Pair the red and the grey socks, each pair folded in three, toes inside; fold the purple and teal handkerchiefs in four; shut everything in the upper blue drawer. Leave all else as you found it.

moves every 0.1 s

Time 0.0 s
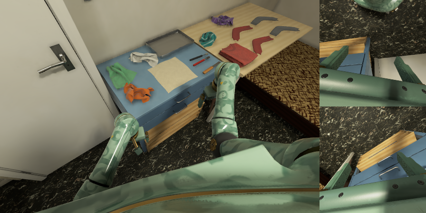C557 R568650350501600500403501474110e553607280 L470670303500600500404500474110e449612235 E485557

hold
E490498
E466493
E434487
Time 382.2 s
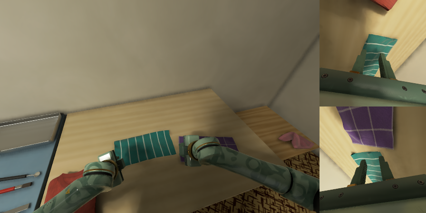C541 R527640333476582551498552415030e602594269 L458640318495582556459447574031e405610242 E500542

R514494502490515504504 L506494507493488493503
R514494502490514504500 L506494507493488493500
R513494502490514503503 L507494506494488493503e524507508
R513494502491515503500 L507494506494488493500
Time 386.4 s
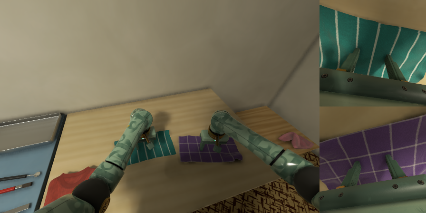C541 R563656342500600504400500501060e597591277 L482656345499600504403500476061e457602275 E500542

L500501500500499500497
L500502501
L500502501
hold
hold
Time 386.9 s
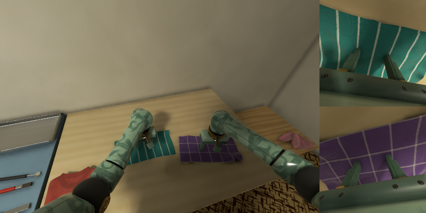C541 R563656342500600504400500501060e597591278 L482656346499600504403500476058e458602276 E500542

hold
L500502500500500500503
hold
hold
R500502500500500500493 L500502500500500500492
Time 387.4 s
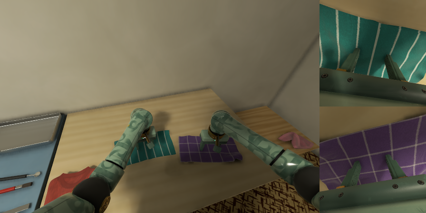C541 R563656342500600504400500501060e597591277 L482656346499600503403500476060e458602276 E500542

hold
L500501500
hold
hold
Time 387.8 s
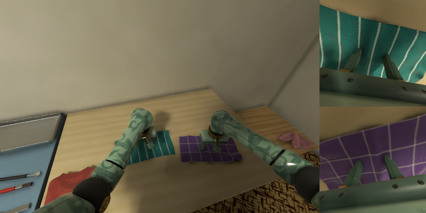C541 R563656343500600504400500501053e597591278 L482656346499600503403500476053e458602276 E500542

R500502499500500500494 L500501500500500500494
hold
hold
R500502499500500501494 L500501500500500500494
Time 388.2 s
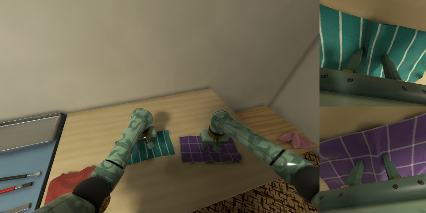C541 R563656342500600504400500501041e597591277 L482656346499600503403500476041e458601276 E500542

hold
hold
R499502499500500500494 L500501500500500500494
hold
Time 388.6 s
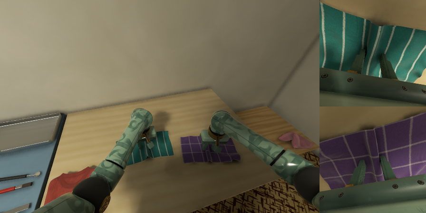C541 R563656342500600504400500501035e597591277 L482656346499600503403500476035e458601276 E500542

hold
R499502500499500500493 L500501500500500500494
hold
hold
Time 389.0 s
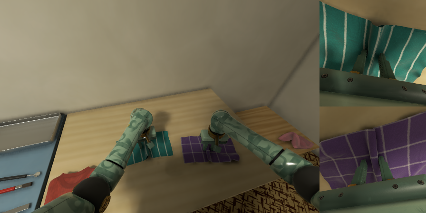C541 R563656342500600503400500501029e596591278 L482656346499600503403500476030e458601276 E500542

hold
R500501499500500501494 L500501500500500500493
hold
hold
hold
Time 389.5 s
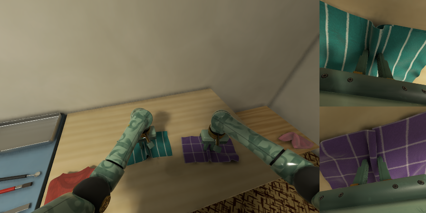C541 R563656342500600503400500501023e597591277 L482656346499600503403500476023e458601276 E500542

R500502500500500500494 L499501499500500500494
hold
L500501500
hold
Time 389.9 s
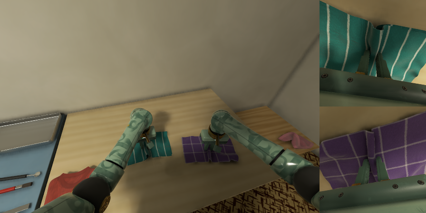C541 R563656342500600503400500501017e597591278 L482656346499600503403500476017e458601276 E500542

R500502499500500500493 L500501500500500500494
hold
hold
hold
R500502500500500500495 L500501500500500500494
